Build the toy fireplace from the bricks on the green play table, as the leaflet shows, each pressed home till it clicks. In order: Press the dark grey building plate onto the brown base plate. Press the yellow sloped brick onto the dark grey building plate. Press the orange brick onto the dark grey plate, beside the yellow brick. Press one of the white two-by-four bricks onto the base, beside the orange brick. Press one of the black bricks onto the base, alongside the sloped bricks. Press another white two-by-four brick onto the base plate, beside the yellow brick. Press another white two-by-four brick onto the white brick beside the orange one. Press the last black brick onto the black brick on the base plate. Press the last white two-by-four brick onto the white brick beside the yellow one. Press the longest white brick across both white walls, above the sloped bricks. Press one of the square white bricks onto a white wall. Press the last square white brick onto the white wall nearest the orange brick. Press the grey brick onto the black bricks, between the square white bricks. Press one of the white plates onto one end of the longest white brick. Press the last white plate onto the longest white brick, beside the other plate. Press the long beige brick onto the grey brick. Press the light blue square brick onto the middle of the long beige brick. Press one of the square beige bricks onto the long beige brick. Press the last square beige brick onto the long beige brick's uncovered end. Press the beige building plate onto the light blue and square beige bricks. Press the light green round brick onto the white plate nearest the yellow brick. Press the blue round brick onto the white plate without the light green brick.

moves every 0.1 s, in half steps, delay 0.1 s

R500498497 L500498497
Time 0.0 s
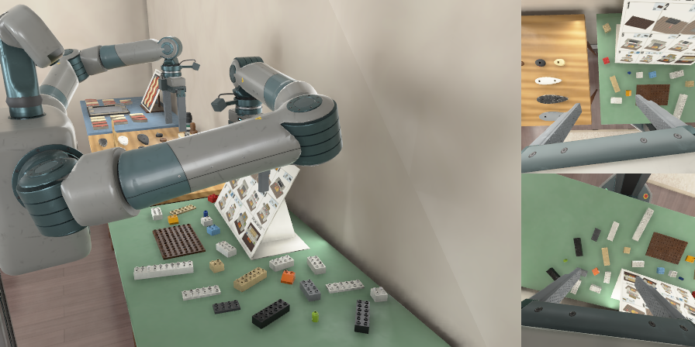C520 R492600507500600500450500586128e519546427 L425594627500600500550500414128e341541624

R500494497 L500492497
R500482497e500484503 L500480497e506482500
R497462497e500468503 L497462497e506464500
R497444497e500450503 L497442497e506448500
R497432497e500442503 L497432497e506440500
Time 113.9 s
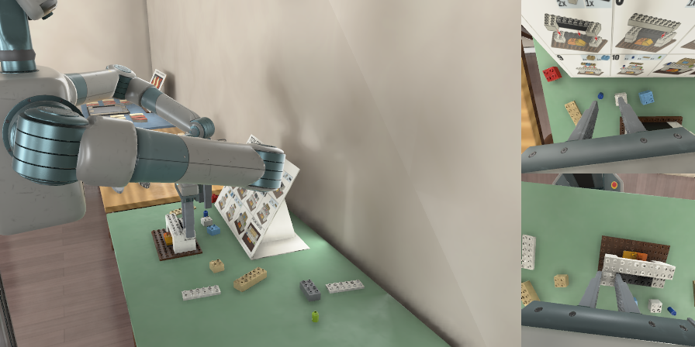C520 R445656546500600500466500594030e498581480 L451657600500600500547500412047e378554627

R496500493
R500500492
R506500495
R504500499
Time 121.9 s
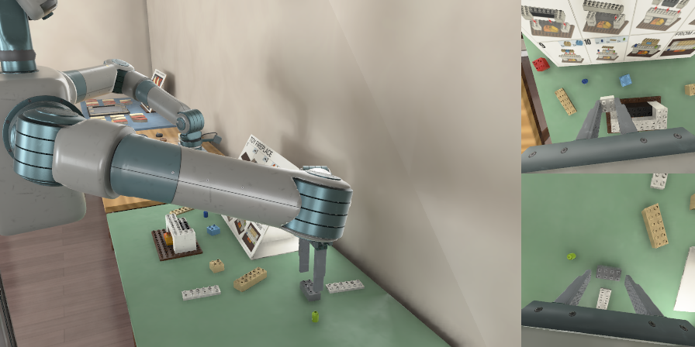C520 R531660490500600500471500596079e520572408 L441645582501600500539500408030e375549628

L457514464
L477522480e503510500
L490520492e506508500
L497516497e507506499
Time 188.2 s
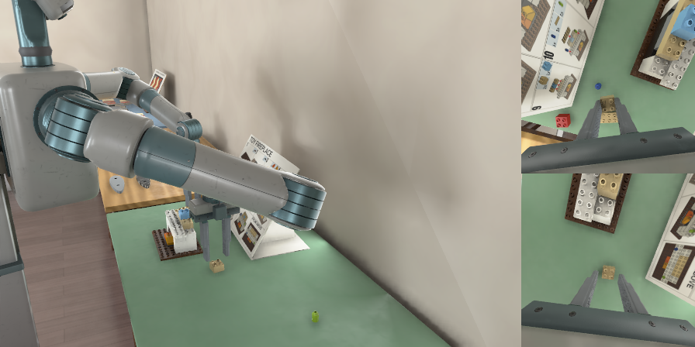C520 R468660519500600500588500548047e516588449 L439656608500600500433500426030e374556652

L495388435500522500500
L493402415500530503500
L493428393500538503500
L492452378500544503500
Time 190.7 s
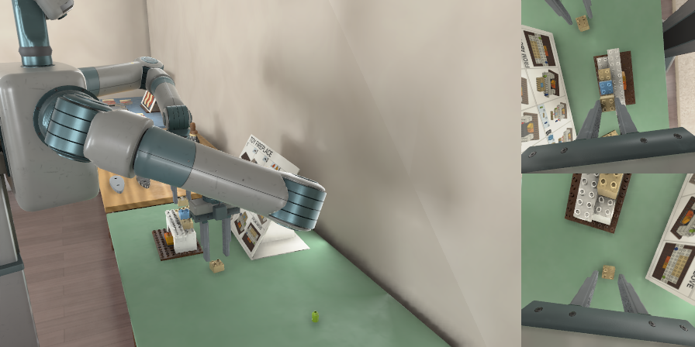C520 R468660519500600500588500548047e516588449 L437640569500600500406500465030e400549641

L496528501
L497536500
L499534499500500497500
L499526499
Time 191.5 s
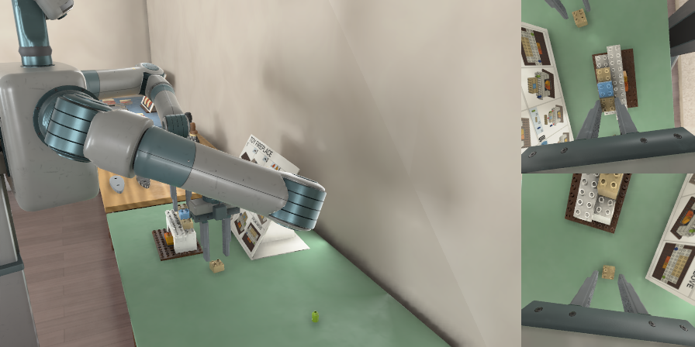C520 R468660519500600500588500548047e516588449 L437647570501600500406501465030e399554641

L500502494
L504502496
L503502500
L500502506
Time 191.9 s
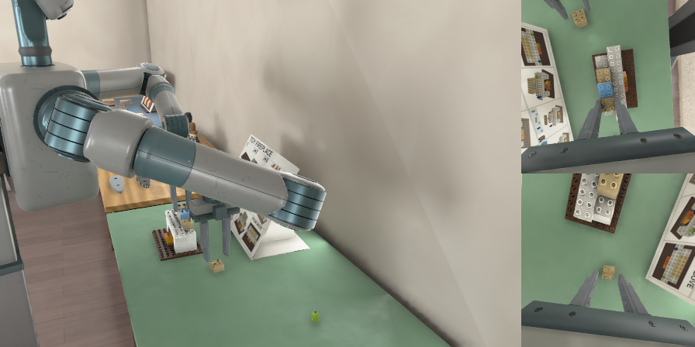C520 R468660519500600500588500548047e516588449 L437647569500600500406501465030e400554641

L496506504
L496510501
L496514498
L496516498
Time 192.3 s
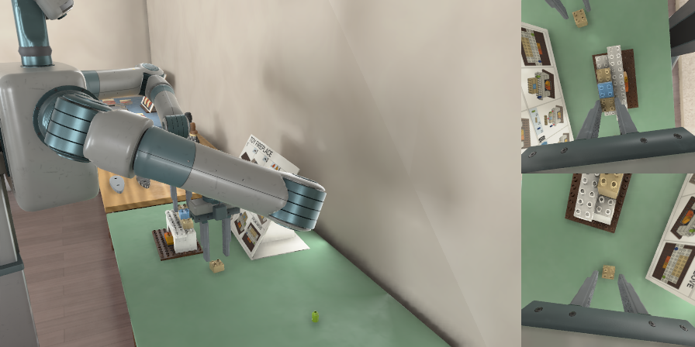C520 R468660519500600500588500548047e516588449 L437648569501600500406501465030e399555641

L496514498
L496512498
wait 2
R499520501 L496506498
R497538503 L496500498
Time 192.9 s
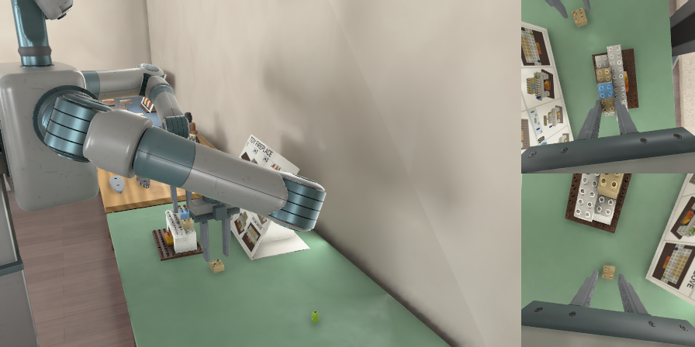C520 R468661519500600500588500548047e516588449 L437648569501600500406501465030e400555641

R497548503
R497542500
R497528500
hold
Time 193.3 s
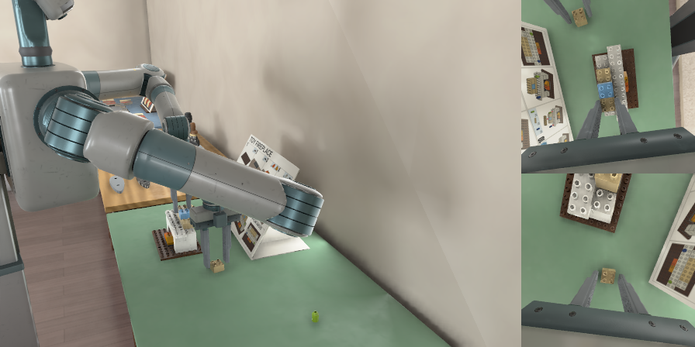C520 R468667519499600500588500548047e514592448 L437648569501600500406501465030e400555641

R499504499501498499500
R499500499501498499460 L497498500499500501510
R499498499500500500460 L497498500499500501507
R497498500500500500460
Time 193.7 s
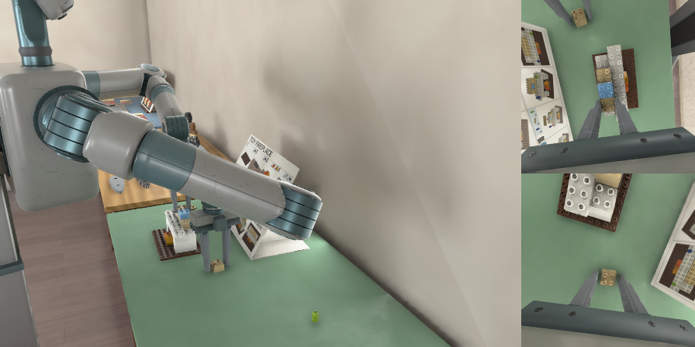C520 R468669519500600501588500548032e514593448 L437648569500600500406500465040e399555641

R497498500500500500490
R497498500500500500490
R499490499500500500490 L499486499
R499478499 L499474499
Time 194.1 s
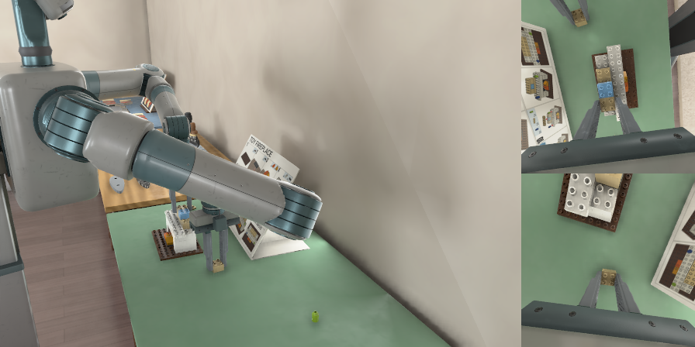C520 R468668519500600500588500548030e514593448 L437648569500600500406500465037e399555641

R500460500e510474508 L499464499
R499450499e512466511 L497462500
R499458499e510474508 L495460510500508500500
L493462525500518500500
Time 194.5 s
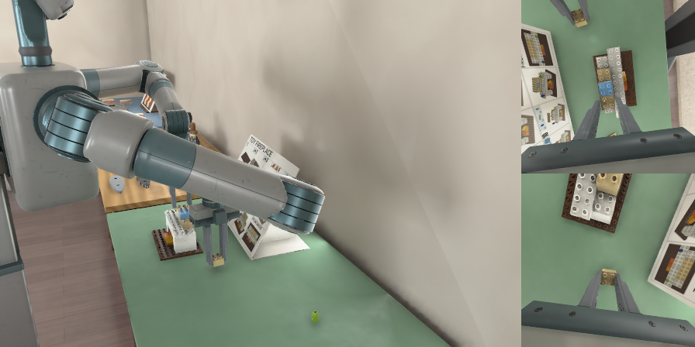C520 R468662519500600501588500548030e516588449 L437642570500600500406500465037e399551642

L489470542500530500500
R499492501 L487484555500538500492e448470526
R493470507 L486494562500544500500e444480524
R486444515499502499500 L487500566501546499500
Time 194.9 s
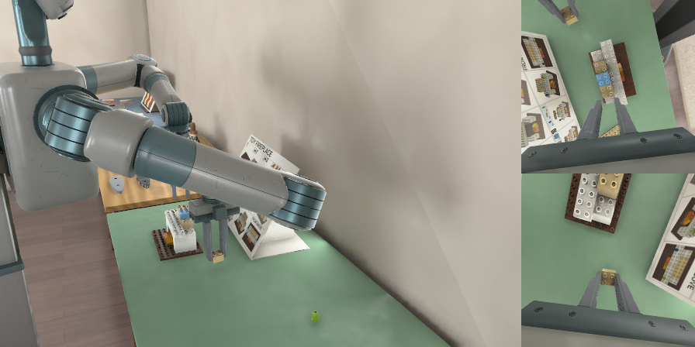C520 R468660519500600500588500548030e516587449 L435638577500600500401500483029e391546645

R476414530499504499500 L485502567501548499500
R465394545499506499500 L485500570501548499500
R453392561500506500500 L484500569500548500500
R443402571500508500500e495452620 L484502569500548500500
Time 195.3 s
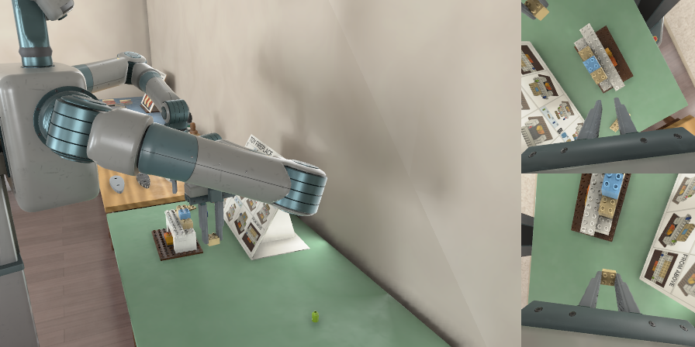C520 R464645526500600500589500546030e517582461 L433639588500600500400500510029e381545649

R432426586500510500500 L485504567500548500500
R423448597500512500500 L485508567500548500500
R418464606500514500500 L485522567501548501500
R418476606500514500500 L485534567501548499500
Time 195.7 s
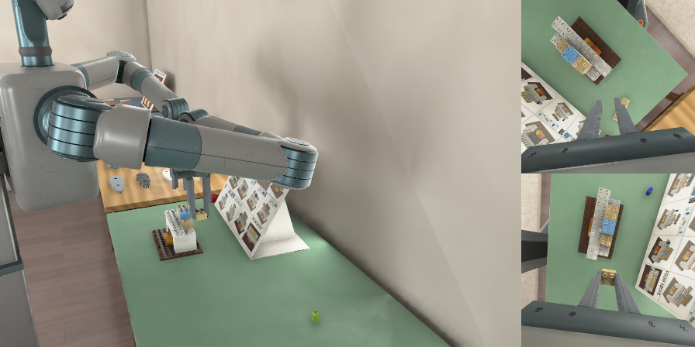C520 R453636541500600500592500540030e514577483 L431641599500600499406500535029e371544652

R430492590 L485546567501548499500
R447510564501508501500 L485552567501548499500e461520508
R470522535 L487554566501548499500e466518507
R486526515 L487556563503546500500
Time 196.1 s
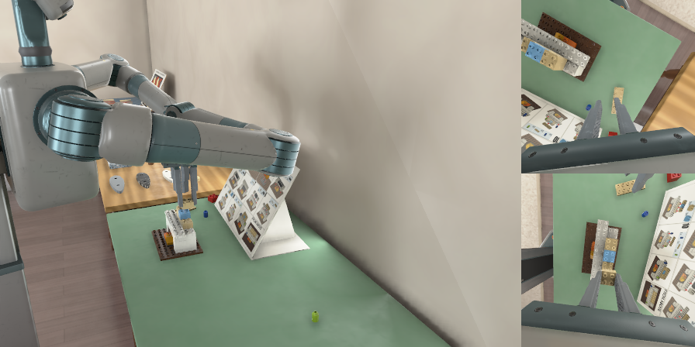C520 R443636553500600499594500535030e507579498 L429649610500600499419501559029e364547654

R496522504 L489556550500538500500
R497518500 L491556538500528500500
R499512499 L495548521
R497508497 L497536508501508499500
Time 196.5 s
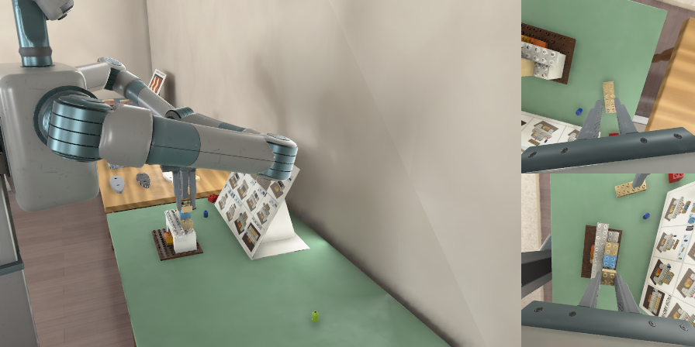C520 R443639554500600500594500535030e506581498 L428658618500600499431501572029e361551654

R499504496 L499520501
hold
R500500497
L500500497
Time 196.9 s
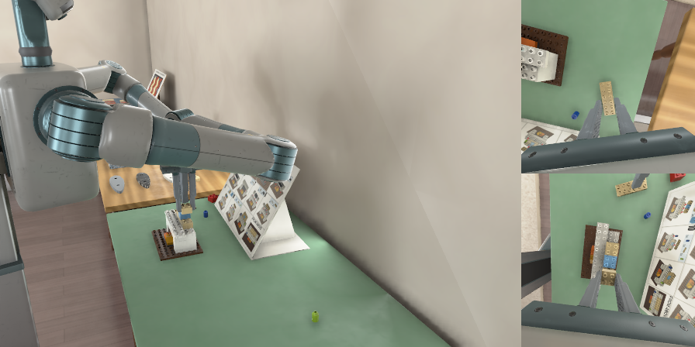C520 R443640554500600500594500535030e506581498 L428660618500600500432500573029e362553654

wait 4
L500496497
L502496496
hold
hold
hold
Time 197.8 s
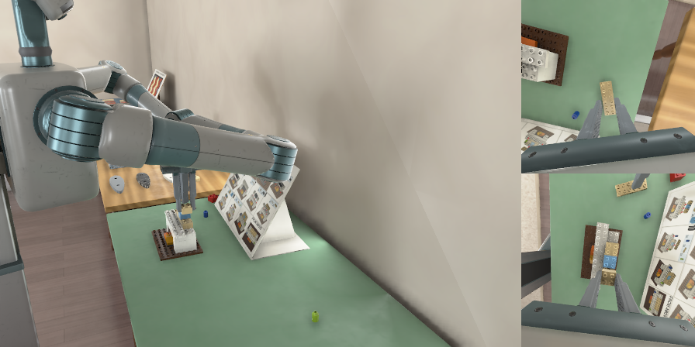C520 R443640554500600500594500535030e506581498 L428660618500600500432500573029e362553654

hold
R499506496
R500514494501502499500
R500528494
R499536496
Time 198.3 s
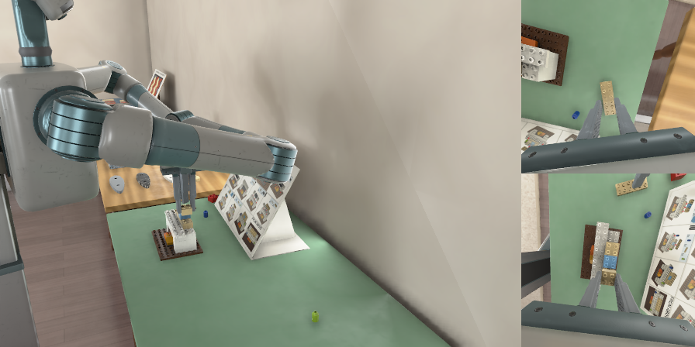C520 R443642554500600500594500535030e506583498 L428660618500600500432500573029e362553654

R497534497
R499528499
R499514501
R498504504
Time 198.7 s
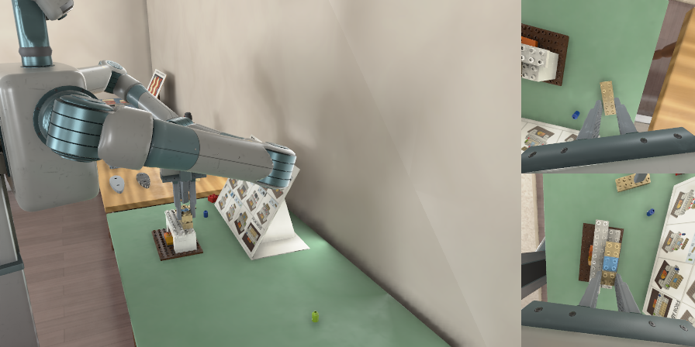C520 R443647554500600500594500534030e505586497 L428660618500600500432500573029e362553654

R496500498
R496500496
R500500492
R505500493
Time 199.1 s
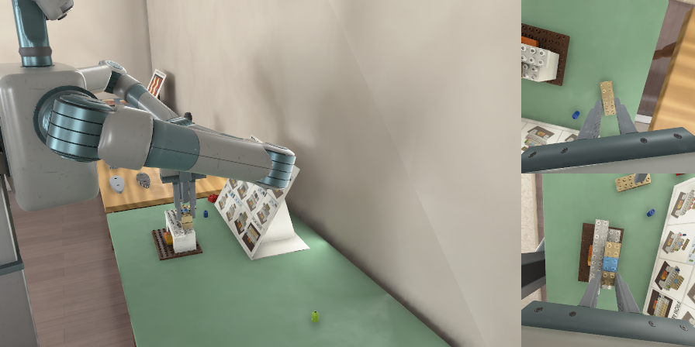C520 R442647554500600501594499534030e505586497 L428660618500600500432500573029e362553654

R504500499
R501500504
R499504501
R499510499
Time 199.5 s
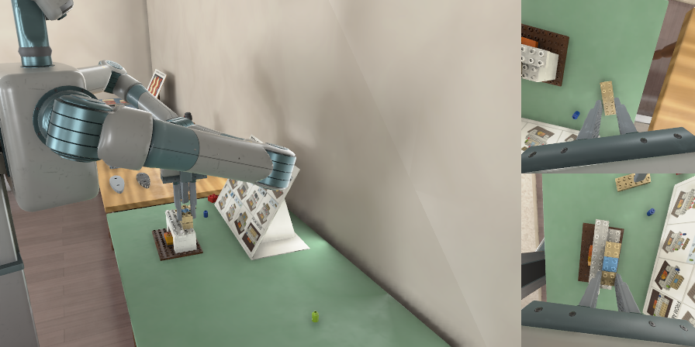C520 R443647554500600500594500534030e505586497 L428660618500600500432500573029e362553654

R499514496
R499516496
R499514496
R499512496
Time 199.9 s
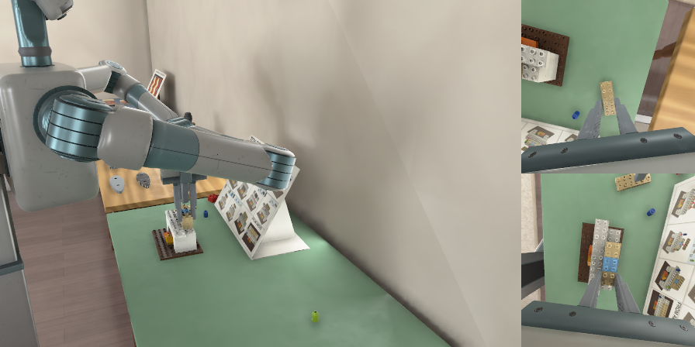C520 R443648554500600501594499534030e505586497 L428660618500600500432500573029e362553654

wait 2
R499506496 L499520499
R499500496 L500542500500502500500
L499552499
L499544499
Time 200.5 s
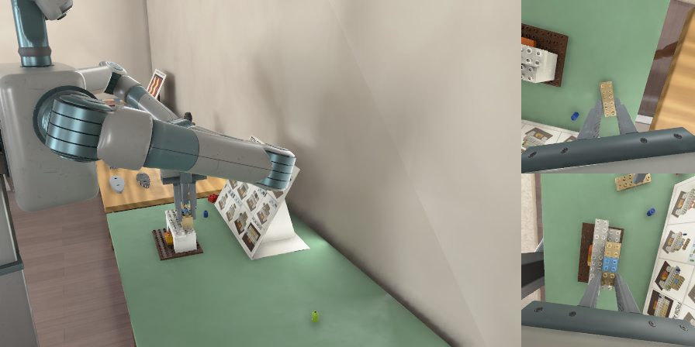C520 R443648554500600501594499534030e505586497 L428664618500600499432501573029e363556654

L499528499
hold
hold
R499500496500500500510 L500500497500500500471
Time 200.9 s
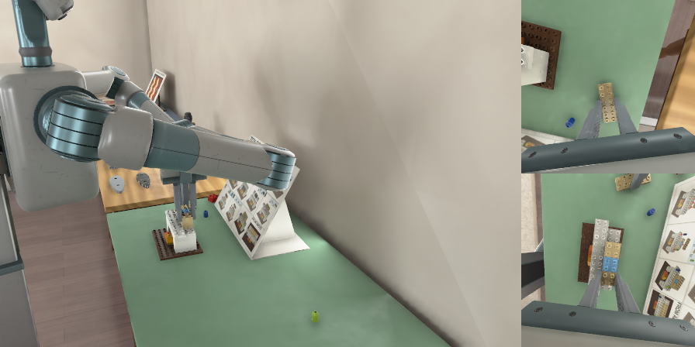C520 R443648554500600501594499534030e505586497 L428669618500600500432501574029e364558654

R499500496500500500507
hold
R499498499
hold
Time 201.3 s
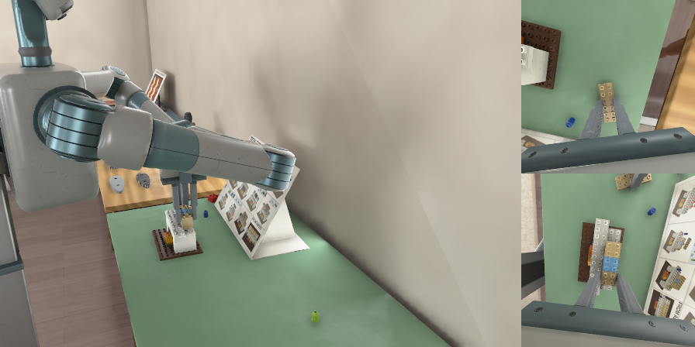C520 R443648553500600500594499534037e505587497 L428669618500600500432500573024e364558654

hold
hold
R500486497 L500490497
R500472497 L500476497
R500462497 L500458497e499472501
